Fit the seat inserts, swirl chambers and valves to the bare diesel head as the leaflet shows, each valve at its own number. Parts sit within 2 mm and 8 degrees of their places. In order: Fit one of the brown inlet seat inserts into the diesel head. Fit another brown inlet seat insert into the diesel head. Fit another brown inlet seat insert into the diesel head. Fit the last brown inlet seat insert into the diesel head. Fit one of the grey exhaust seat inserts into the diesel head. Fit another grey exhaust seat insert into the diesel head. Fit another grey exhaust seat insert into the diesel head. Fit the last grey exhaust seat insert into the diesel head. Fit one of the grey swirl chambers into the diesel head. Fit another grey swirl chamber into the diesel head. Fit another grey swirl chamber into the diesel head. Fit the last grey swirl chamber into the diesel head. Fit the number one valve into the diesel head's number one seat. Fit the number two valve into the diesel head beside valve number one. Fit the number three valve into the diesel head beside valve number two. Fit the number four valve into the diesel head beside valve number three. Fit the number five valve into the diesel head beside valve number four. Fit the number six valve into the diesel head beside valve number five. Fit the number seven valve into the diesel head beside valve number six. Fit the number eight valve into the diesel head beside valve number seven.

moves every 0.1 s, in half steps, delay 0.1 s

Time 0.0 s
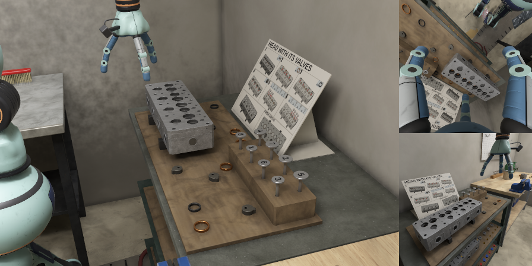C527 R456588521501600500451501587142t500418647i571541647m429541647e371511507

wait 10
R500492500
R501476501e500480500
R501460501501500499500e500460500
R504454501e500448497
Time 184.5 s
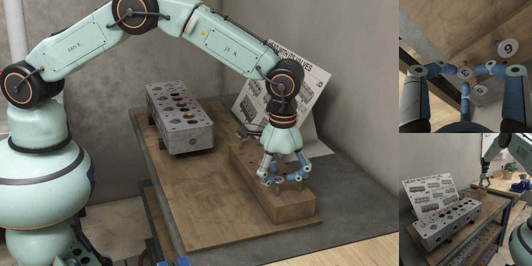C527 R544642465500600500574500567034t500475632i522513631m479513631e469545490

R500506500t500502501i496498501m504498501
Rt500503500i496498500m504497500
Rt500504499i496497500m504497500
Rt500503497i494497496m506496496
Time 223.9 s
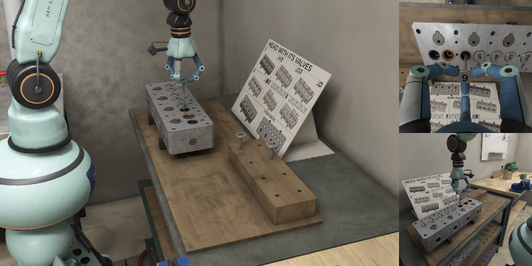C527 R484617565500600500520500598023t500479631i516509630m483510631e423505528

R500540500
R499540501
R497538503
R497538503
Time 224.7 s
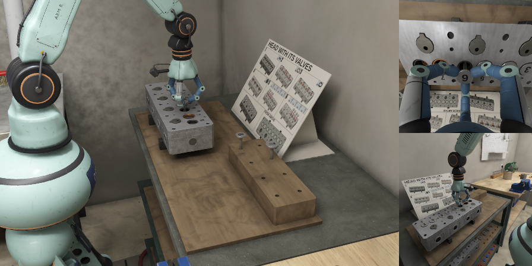C527 R484635565499600500519500598023t500479631i516509631m483510631e431510534

R500516500
R499508499i480487485m522486482
R499504499
R500502500
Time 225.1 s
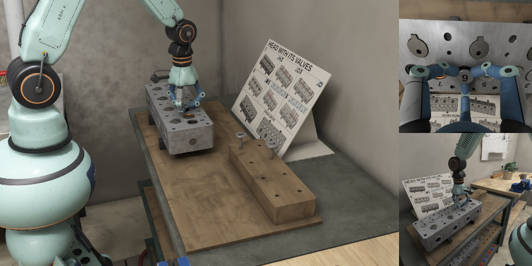C527 R484639565499600500519500598023t500479631i516509631m483510631e434512535

hold
hold
R500498500t500509495i489493493m512492492
Rt500501500i499500500m501500500
R500498500t500498500i501501500m499501500
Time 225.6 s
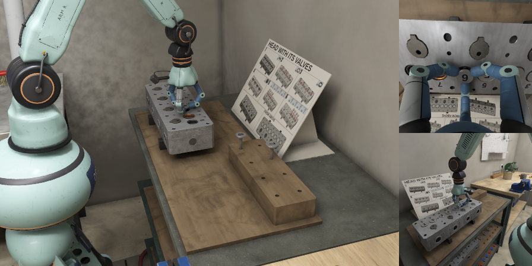C527 R484639565499600500519500598024t500479631i517509632m483510631e434512535

Rt500496500i503502500m497502500
Rt500496499i503501499m497501499
hold
Rt500499500i503502500m498501500
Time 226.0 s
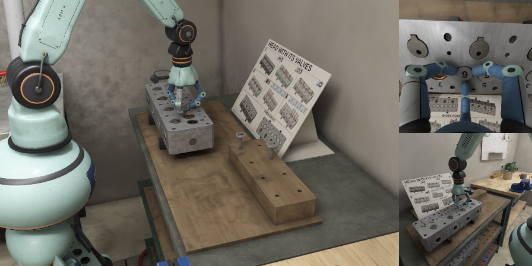C527 R484639565500600500519500598031t500474631i520511632m479511631e434512535

Rm499501501
Rt500500501i502502501m499501501
Rm499501501
R500498500t500495501i505503501m495503501
R501486499m495503501
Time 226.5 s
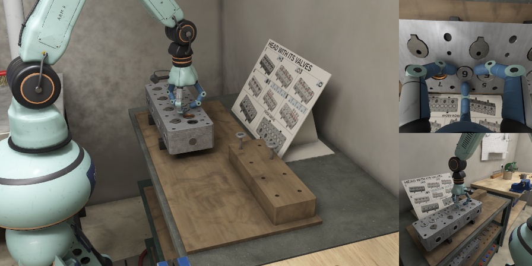C527 R484639565499600500519500598036t500474632i522513632m478513632e434512535

R504474496
R519460482t500498500i502501500
R538454468m499501500
R561460450
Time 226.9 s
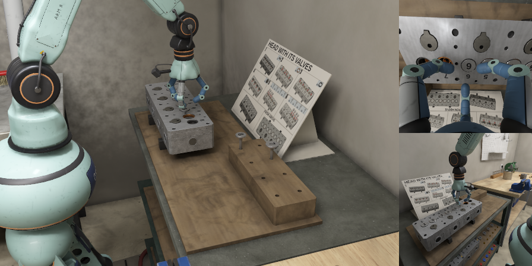C527 R487632563500600500519500598046t500469632i527516633m473515633e431510533

R574470438
R580480432500502500500
R581488431
R583494432
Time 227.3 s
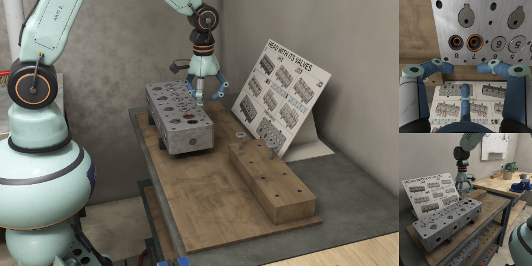C527 R503626549499600501520500598046t500469632i527516633m473516633e435511527

R583498432
R581502431499502499500
R581504431
R581508431
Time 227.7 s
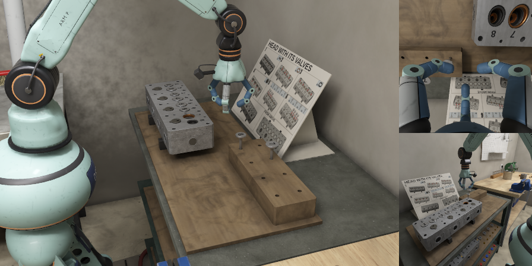C527 R521625533499600500521500598046t500469632i527516633m473516633e446517522

R581514431
R583520432500502497500
R580524435
R565530445
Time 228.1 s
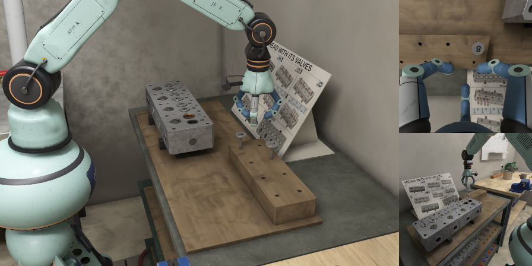C527 R538629517499600501522500598046t500469632i527516633m473516633e458527516

R547532462
R525530479
R508526494
R500516500
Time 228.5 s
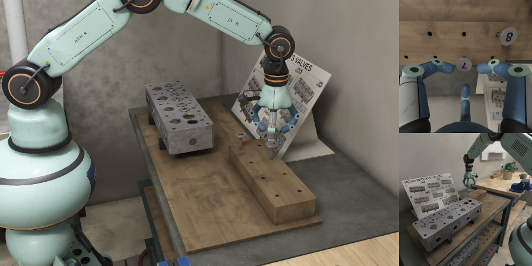C527 R547635509500600500522500598047t500469632i527516633m473516633e467537512

R499508501
hold
R500502500
hold
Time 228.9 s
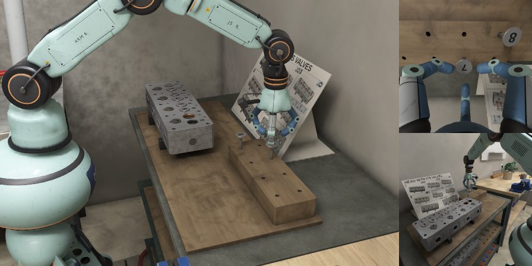C527 R547637509500600500522500598047t500469632i527516633m473516633e467538512

R500500500
R500500500
R500510497
R500524497t500503500i498498500m503498500
R500528497t500504499i493496497m506496497
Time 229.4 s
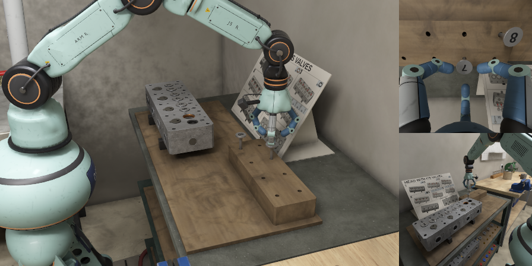C527 R547638509500600500522500598047t500469632i527516633m473516633e468538512

R500526497t500503500i496498500m504498500
R500520497t500506500i496498500m504498500
R500512500i497498501m503499501
R500504500i496498501m504498501
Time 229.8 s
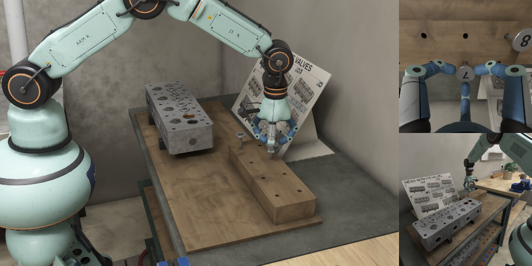C527 R547644508500600500522500598037t500473632i522513632m477513632e469541511

R500502500t500498500i499499500m501499500
Rt500505496i491495494m509494494
Rt500513492i482490486m518489486
Rt500519488i476487480m524487480
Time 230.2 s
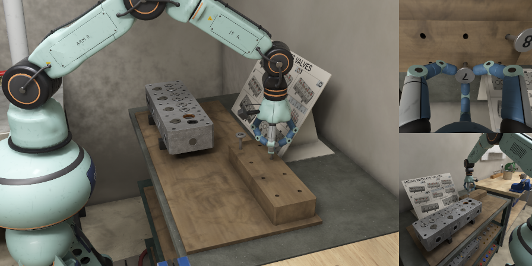C527 R547644509500600500522500598032t500475632i520511632m479512632e469541511

Rt500518490i478488483m522488483
Ri479488484
Ri480488485m522487484
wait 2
R500490500
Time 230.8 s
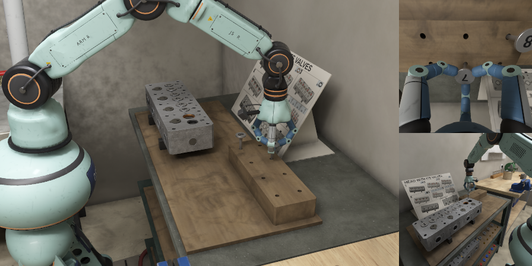C527 R547644508500600500522500598028t500477631i518511630m481511631e470541511

R500478500
R500462500
R499446501
R500428500
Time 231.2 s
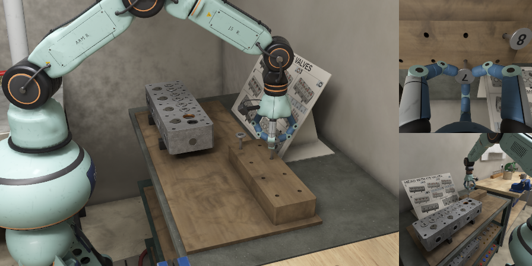C527 R547640508500600500522500598028t500477631i518511630m481511631e468539512

R499416501m521486483
R494408503
R485406510
R464422527
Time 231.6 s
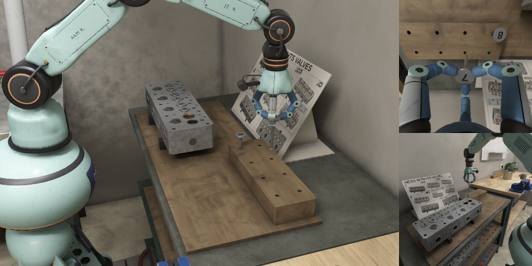C527 R546622509500600500522500598028t500477631i518511630m481511631e463532512

R441442543
R425456554
R420470557
R419480558
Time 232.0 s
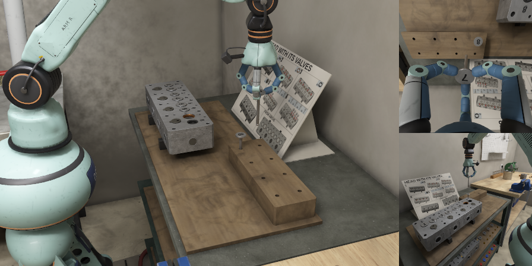C527 R535608517501600500522500598028t500477631i518511630m481511631e451520515

R416486558
R416492558
R417496559
R417500559t500517489i480487486m521486483
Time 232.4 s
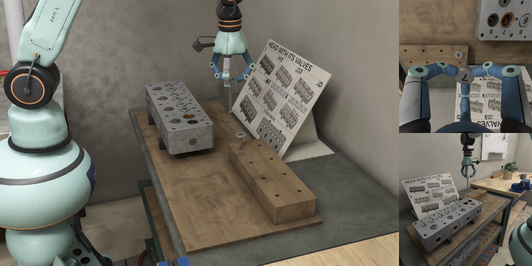C527 R517604531501600500522500598028t500477631i518511630m481511631e436510519

R419504558
R419510558
R420516557
R435524546
